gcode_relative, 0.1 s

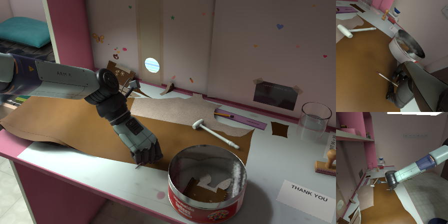R 234 654 -4, 5 -1 -100, 98 -17 5, 7, tips 17 32 106, 18 63 108, 6 44 74, -10 40 66, -21 39 59. Camera 566 71 675, -33 72 -61, 91 42 0

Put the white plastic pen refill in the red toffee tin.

G91 G1 X0.0 Y0.0 Z0.0 A0.0 B0.0 C0.0 S0.0
